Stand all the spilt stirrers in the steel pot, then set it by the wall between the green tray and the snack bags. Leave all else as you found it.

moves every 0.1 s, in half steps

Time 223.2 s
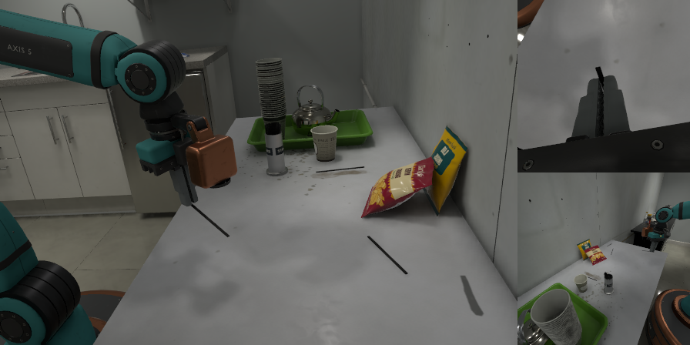C522 R463578424505599509572490569003

R535438605530512520500
R537440607531510518500
R537444607531510518500
R538446605533510520500
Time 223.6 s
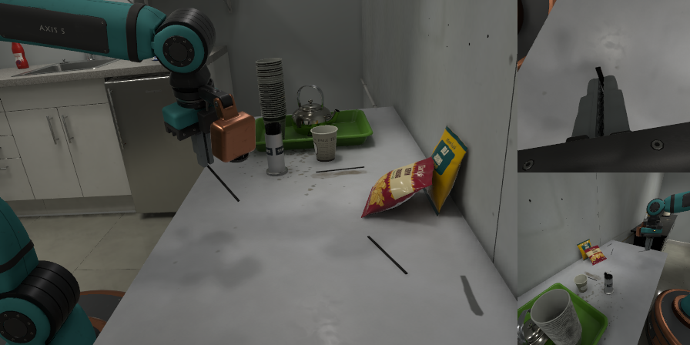C522 R469569441495597524577488563003

R537448602532512521500
R539450601532512521500
R539454601530512520500
R539456601531510518500
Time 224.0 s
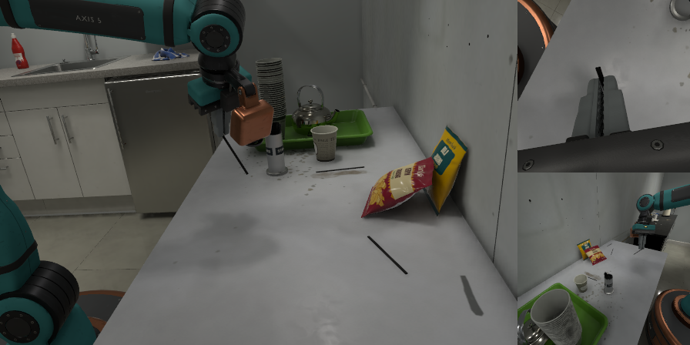C522 R477560461485588544584488553003

R540458599531510518500
R541460597533510520500
R541464597532512521500
R542468596532512521500
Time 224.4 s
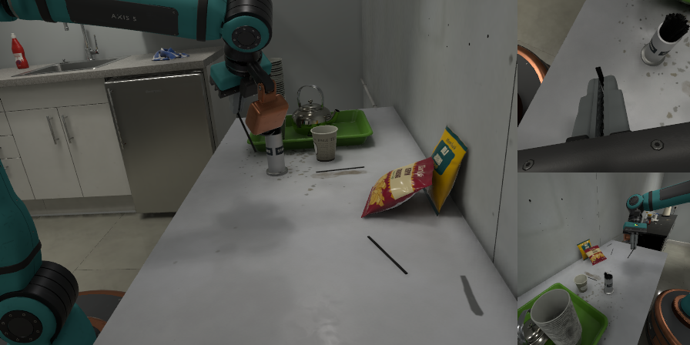C522 R483554477479578559588489547003

R541472593531512518500
R539476582531512518500
R535482567529512517500
R522490539520508513500
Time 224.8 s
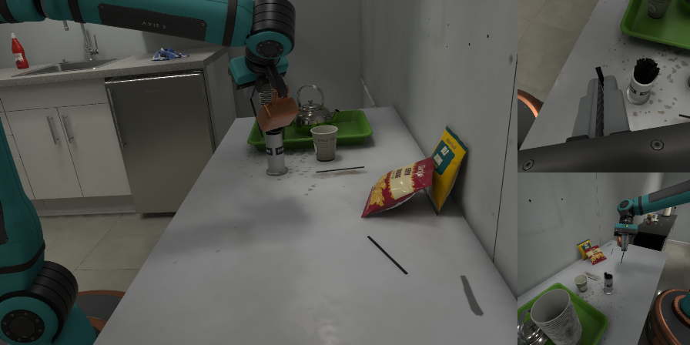C522 R491550492475563573592492538003

R510494517
hold
hold
hold
R515504534513504509500
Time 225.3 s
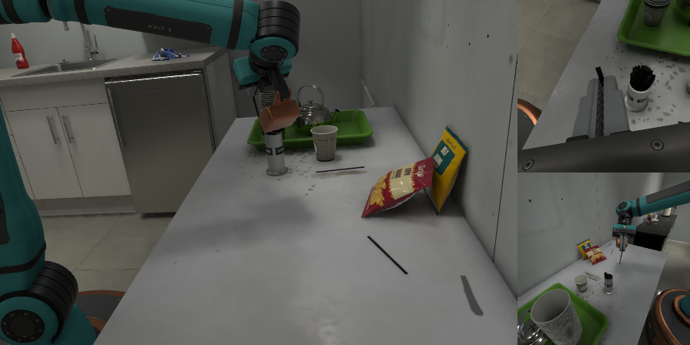C522 R492549494474559576593493537003

R533510566527510518500
R546516579535514523500
R543512565536514522500
R527510542526510515500
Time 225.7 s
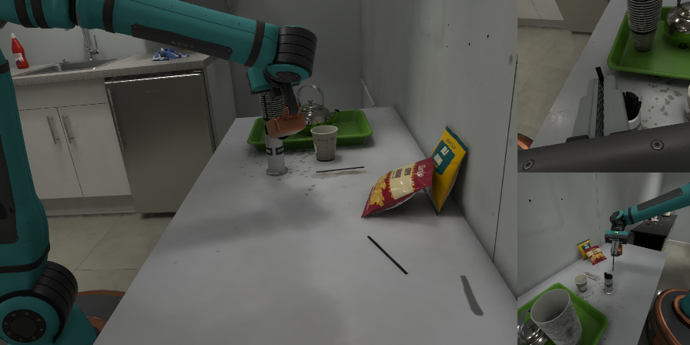C522 R499552506474542587596498530003

R512518525
R501532510
R499548502
R498562499
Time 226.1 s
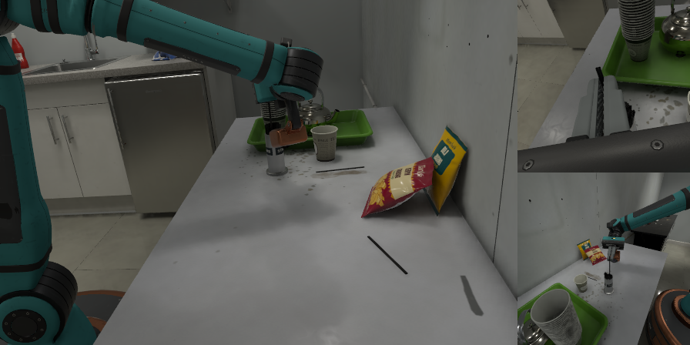C522 R501556509474535590596500528003

R498566499
R498560499
R497550498498500499517
R497530498
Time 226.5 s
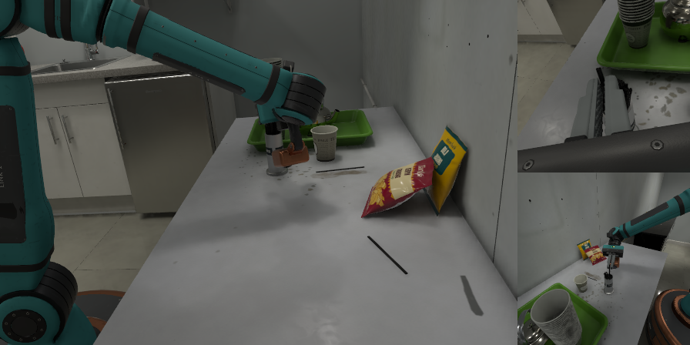C522 R501569509474535590596500528016

hold
R497500501500500500500
R498496499
hold
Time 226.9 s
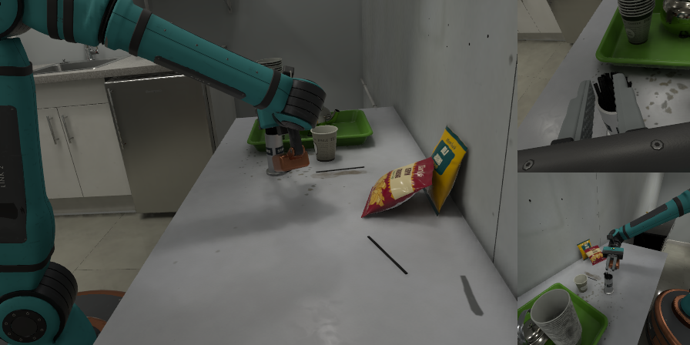C522 R501571509474536590596500527020

hold
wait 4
R496496499
hold
hold
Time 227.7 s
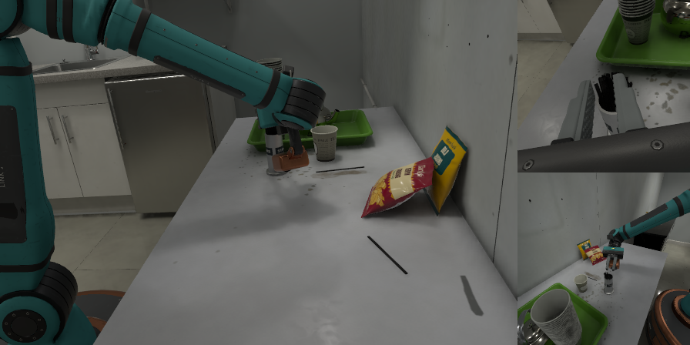C522 R501571509474536590596500527020

hold
R503492488492486497508
R508486477486472496500
R518486459481460492500
R520490448481458492500
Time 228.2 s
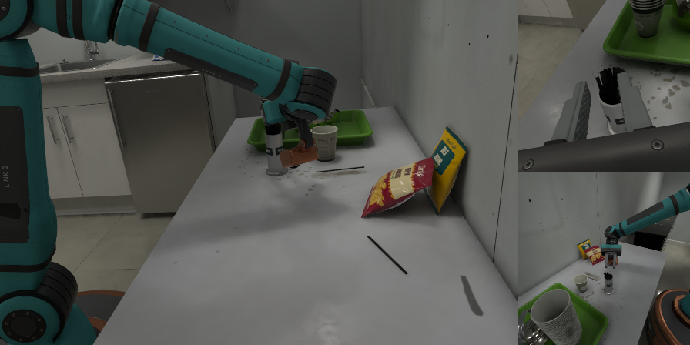C522 R503569506464542583592500540028

R522494442482458491500
R523498441483458489500
R523500441485458487500
R523502441485456487500
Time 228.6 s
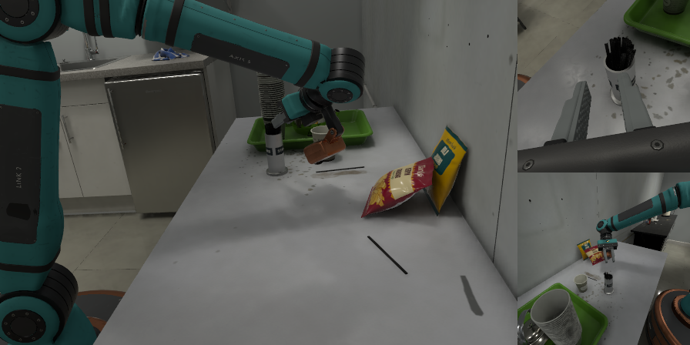C522 R507569495448554566578500562028

R522502442486458486500
R522504442486458486500
R522504442487458484500
R525504442488458482500
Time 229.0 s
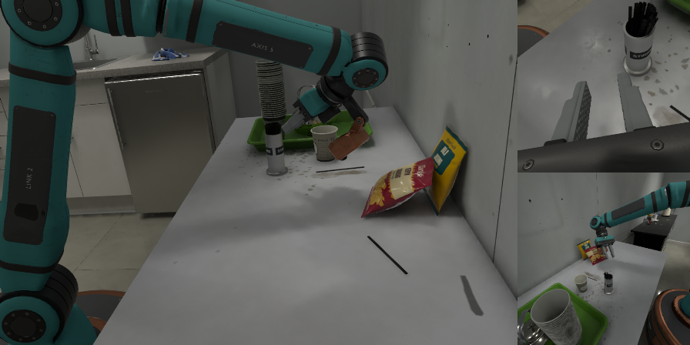C522 R511570486439563549562500578028

R523504443488456482500
R522504442491458482500
R521506444491458482500
R523506443492458480500
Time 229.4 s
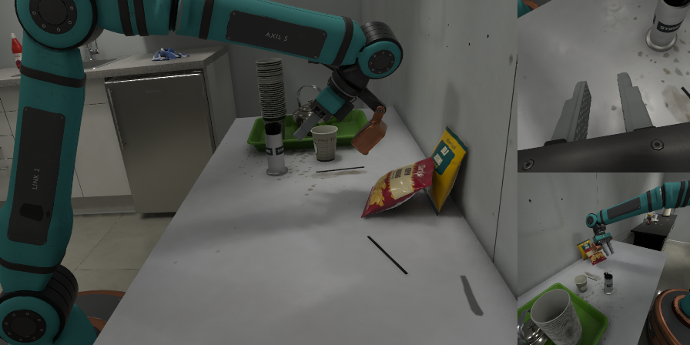C522 R517571474437573525537499593028

R522506445493458478500
R522506445495458479500
R521506444497458479500
R521506444497458479500
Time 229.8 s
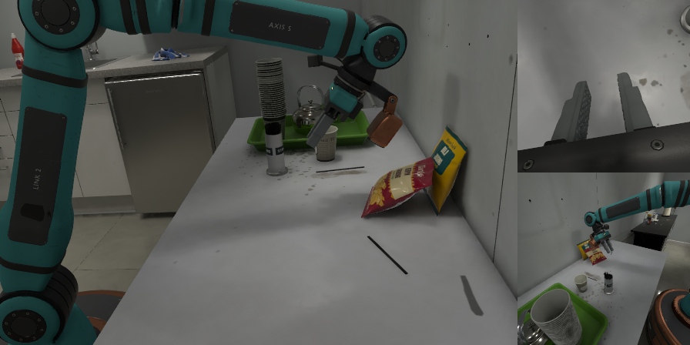C522 R521573465442581509515500599028

R521506444500458478500
R521506444500458478500
R521508444502458479500
R522508445502458479500
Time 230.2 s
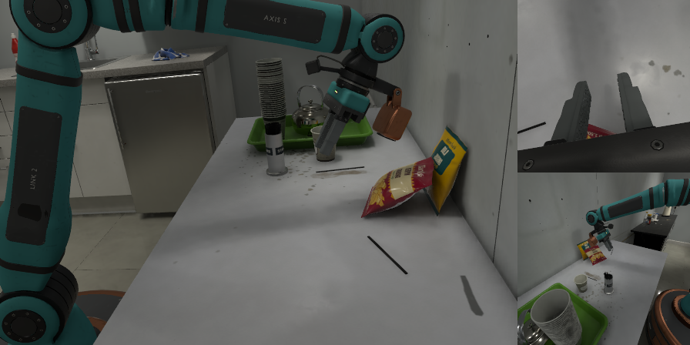C522 R525575454454588493485499599028

R521508447504458479500
R520506446504458479500
R518506445507460478500
R521508444509460480500
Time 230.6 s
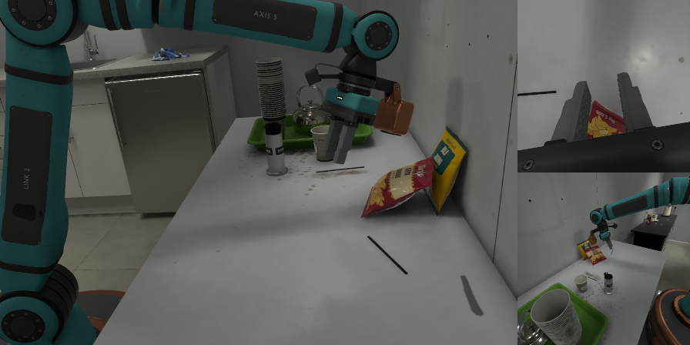C522 R530576444468594486460500591028

R521508444511460481500
R521508444509458482500
R518508445511458483500
R518508447511460483500
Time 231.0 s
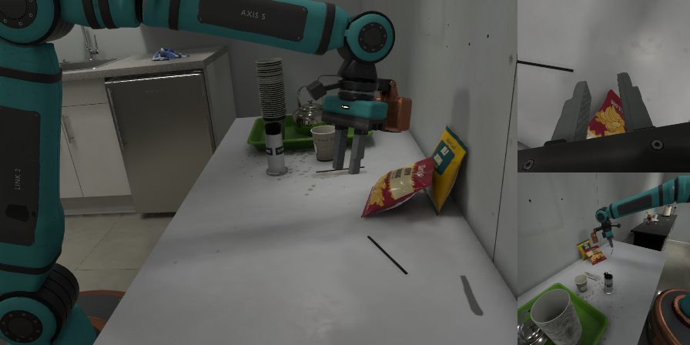C522 R534578434482597486437499578028

R518510445514460483500
R518508445516460484500
R518508445516458487500
R518508445516460487500
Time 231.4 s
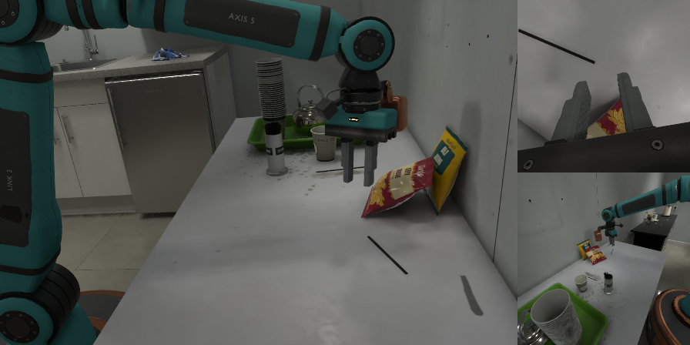C522 R537580424494600493419500559028

R518510445517460490500
R516510443518460491500
R518512445518460491500
R518512445520460492500
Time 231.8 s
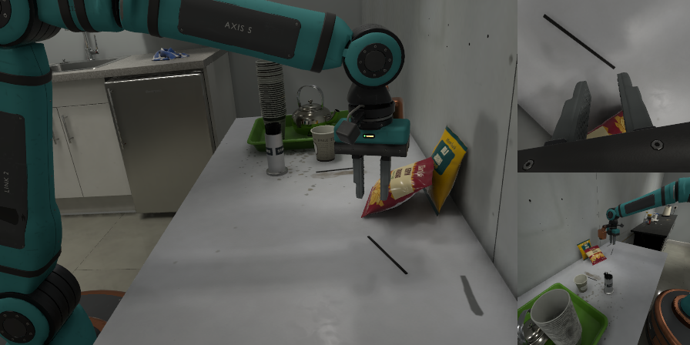C522 R541583414501600504407499536028

R516510443519460493500
R517512442521458495500
R516514443519458496500
R516514443521460497500
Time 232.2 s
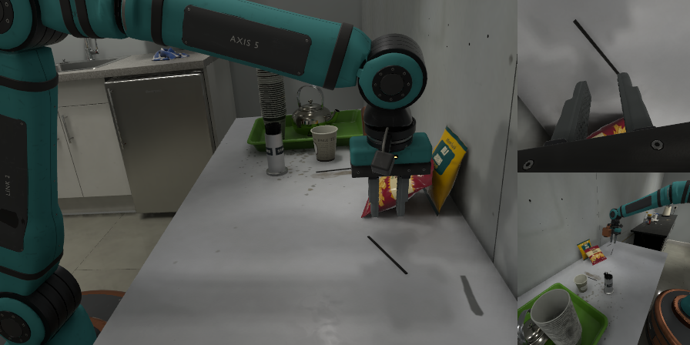C522 R545586404502599517401500511028

R516516443520460499500
R518518445519460501500
R514518454519458503500
R509518465519462503500
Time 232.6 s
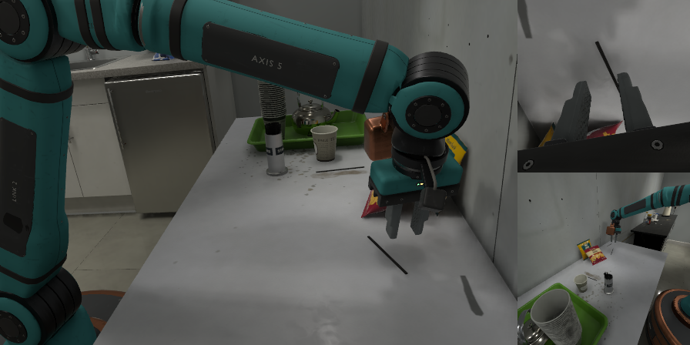C522 R548589394496596529401500485028

R503512481512474503500
hold
hold
R497496501500500500500
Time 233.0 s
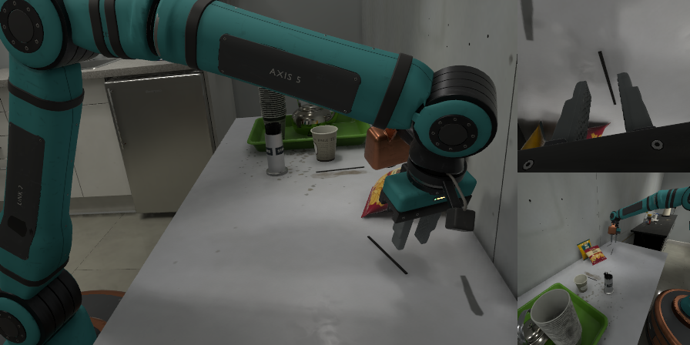C522 R549591392491594534404500474028

R498498499
hold
R498502503502500501496
R495520518511500502500
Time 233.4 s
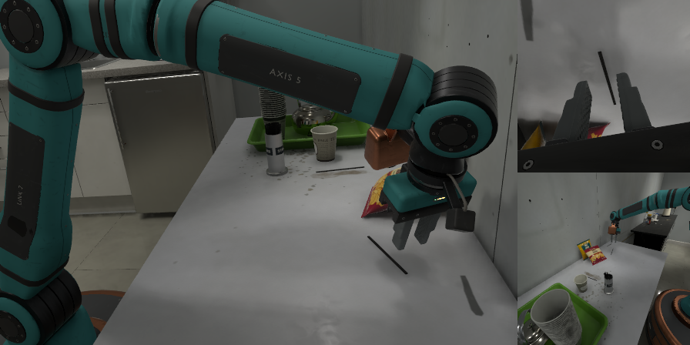C522 R549591392491594534404500474024

R493544536521500504500
R492560538527500506500
R493562529529500507500
R496546514529502507500
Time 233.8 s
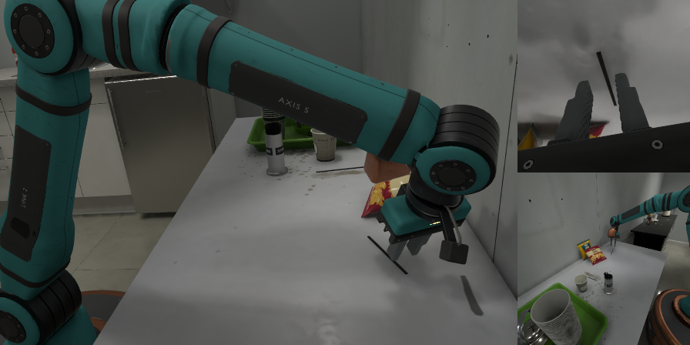C522 R548600398487587547404500473024

R497532508529502507500
R499516502520500506500
R497508501
hold
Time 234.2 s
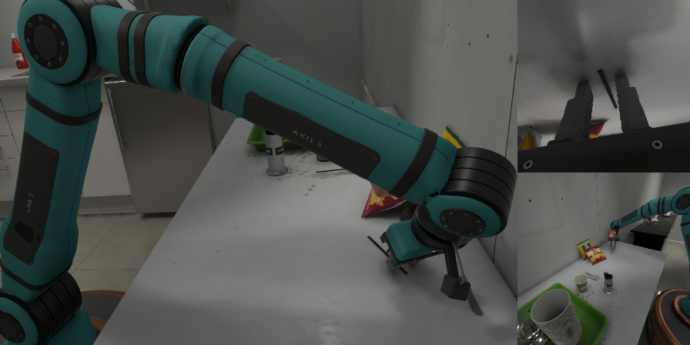C522 R548605399484580558404500474024

hold
R497498501500500500476
hold
hold
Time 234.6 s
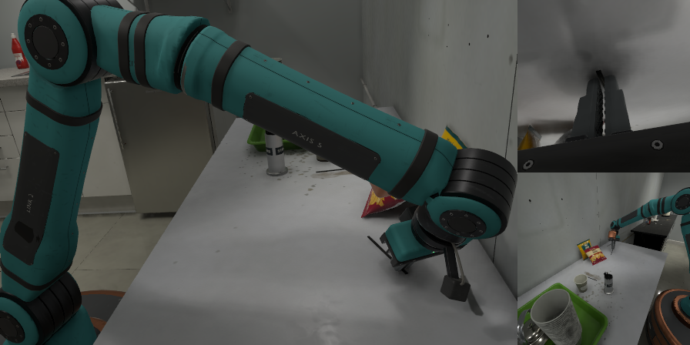C522 R547605399484580558404500474003

hold
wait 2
R501472506492492490500
R502446516483486479500
R489418534477480470500
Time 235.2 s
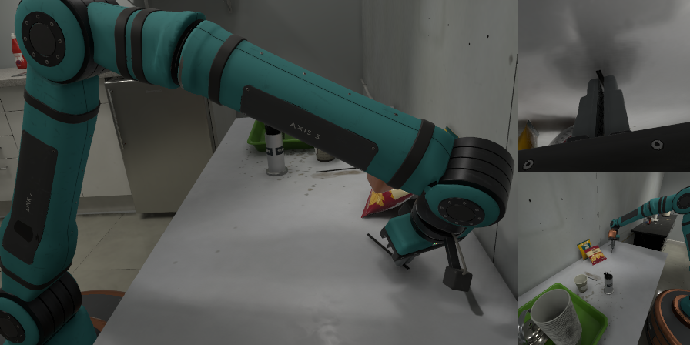C522 R548602400486583554405504470003

R475410548477478470500
R464412560477478470500
R458418566477478470500
R452426571477478470500
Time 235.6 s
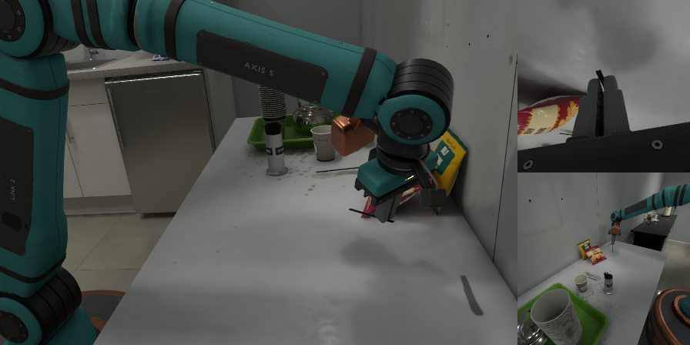C522 R543586410496592540412516456003

R447430575477478473500
R446432577477478473500
R442436579478478471500
R439438580477478470500
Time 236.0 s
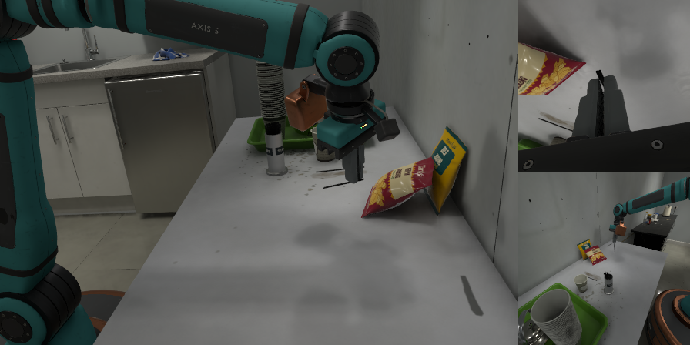C522 R533574423509596526423523441003

R437442583477478470500
R436444585478478471500
R435446586478478471500
R433448585478478471500
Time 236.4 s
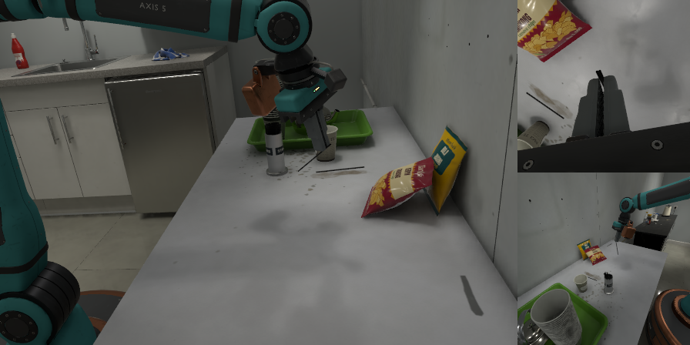C522 R522565439524596514437527427003

R432452587478478471500
R428456589478478471500
R427458591478478471500
R427458591478478471500
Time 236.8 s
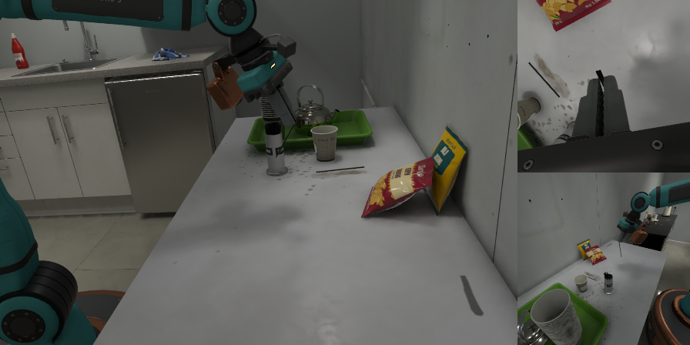C522 R510557455540591505452525416003

R426462592478478471500
R425466594477478473500
R427470595477476473500
R437476590478476471500
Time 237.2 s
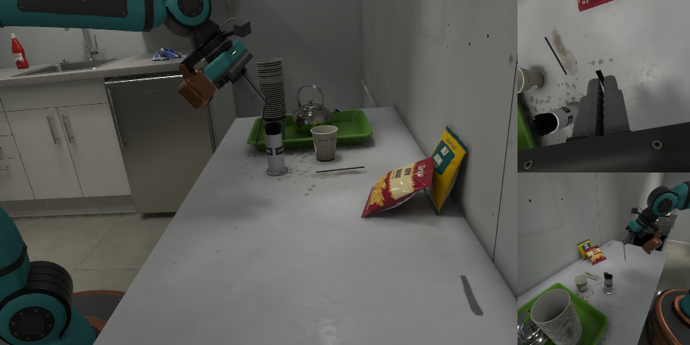C522 R496551472556583498469519407003

R448484581480478472500
R469490554486486481500
R485496526
hold
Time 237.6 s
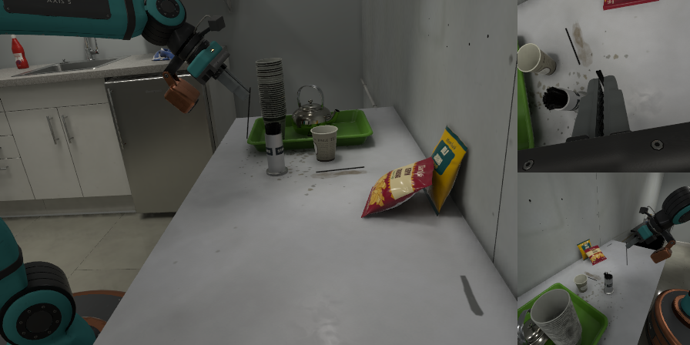C522 R490549483566575496480513403003

hold
hold
R513506538496494492500
R528512577488488485500
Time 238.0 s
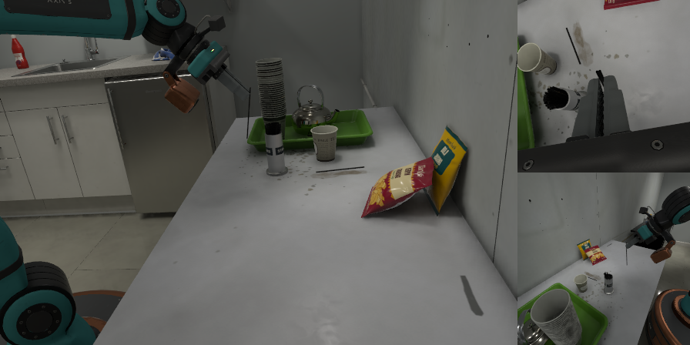C522 R490549484567574497481513403003

R538514605485484480500
R535508603483484479500
R525504592485484480500
R520504578485484480500
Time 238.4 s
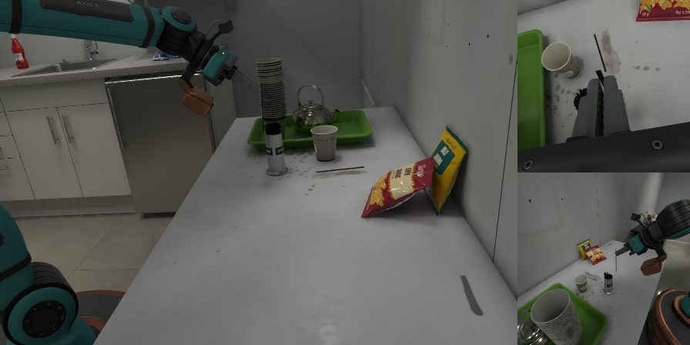C522 R496551500575566496490505401003

R514510555490488486500
R509518530
R503534509
R499550502
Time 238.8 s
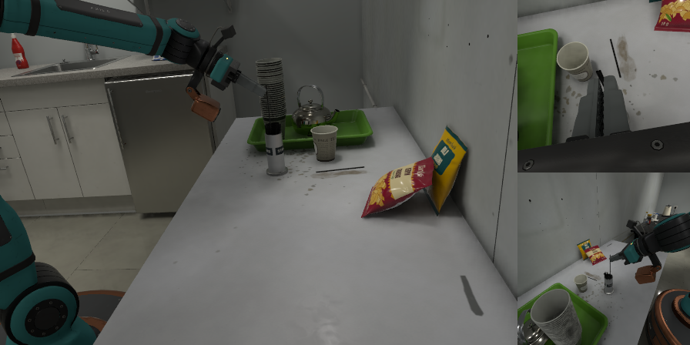C522 R499555510580560497497500400003

R498564499
R498570499
R498564499
R497552498500500500517
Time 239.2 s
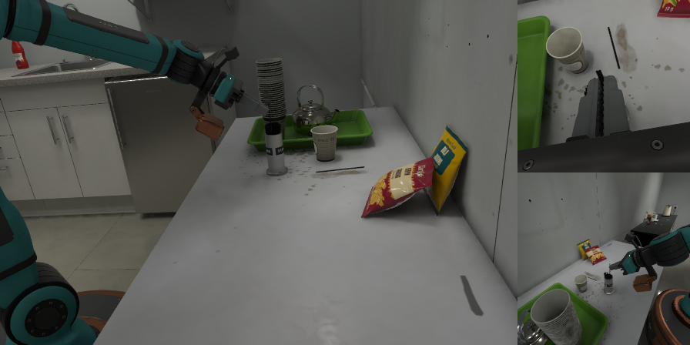C522 R500566510580560497497500400003

R496530499
hold
hold
hold
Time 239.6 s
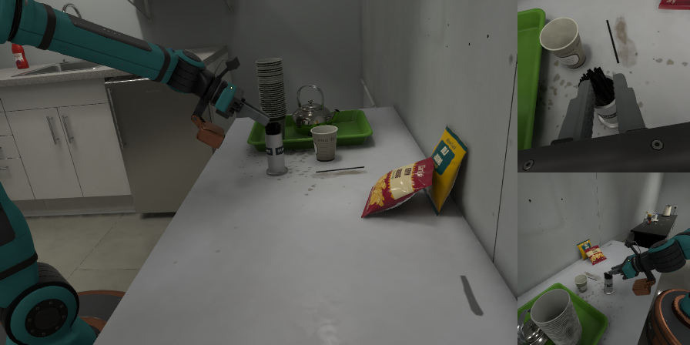C522 R499571510580560497497500400020

hold
R518490495502500516508
R541484493500500532500
R572490493500498543500
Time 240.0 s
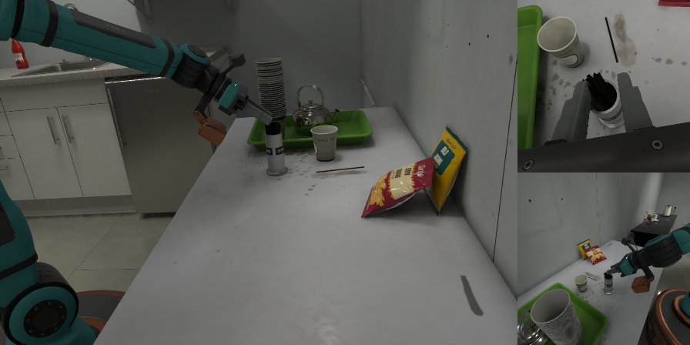C522 R502570509575567497497500400028

R589506492500498546500
R600522490502498544500
R603528490502498544500
R602532489502498544500
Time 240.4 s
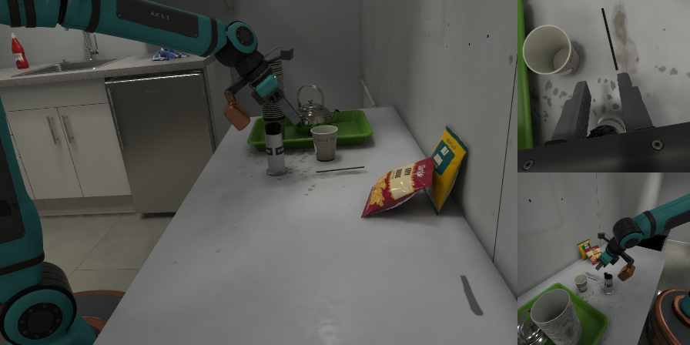C522 R520573508552585499498500400028

R602536489502498544500
R600540488500498543500
R599542489500498543500
R596544490500498543500
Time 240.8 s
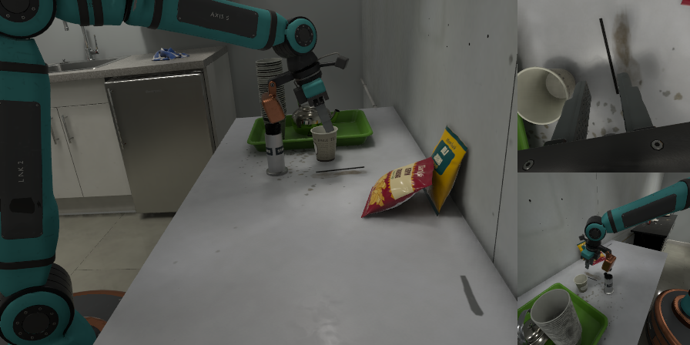C522 R536580506530595500500500400028

R592548489502498544500
R576550491502498544500
R556546492501498542500
R529530496498498528500
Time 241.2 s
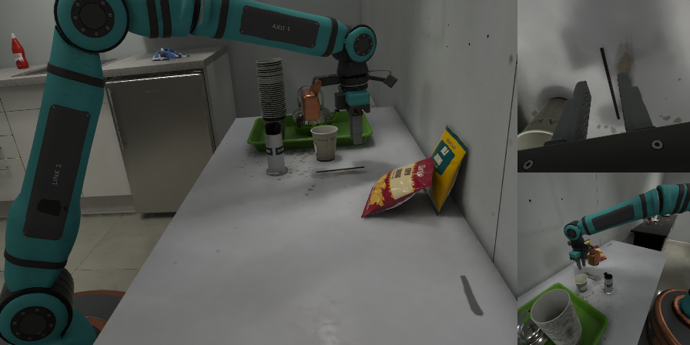C522 R553590505498600501501501400028

R509510497498500513500
hold
hold
R498498499
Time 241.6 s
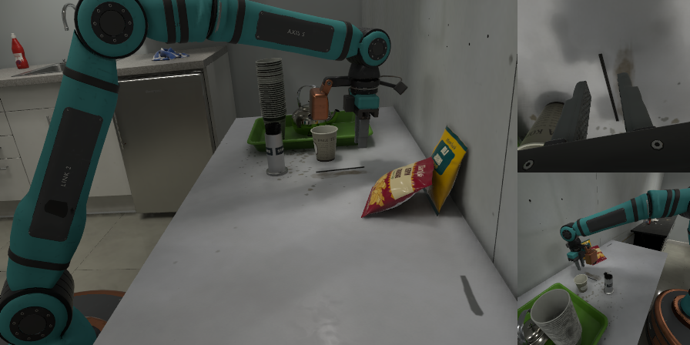C522 R555591504492600500501500400028

hold
hold
R487522501501500510496
R479546503500500522500
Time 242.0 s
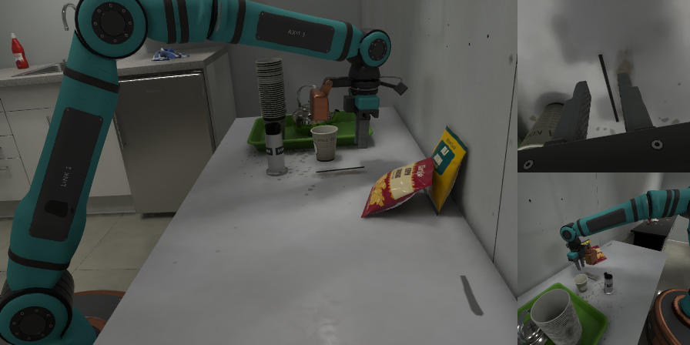C522 R555592504491600500501500400028

R478564504500500529500
R484560502499500531500
R490544501500500529500
R494528498500500529500
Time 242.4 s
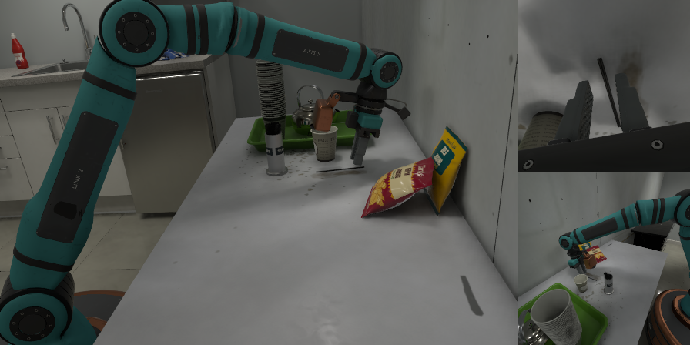C522 R552604505473596499501500400024

R498514499501500520500
R498506499
R498500499
hold
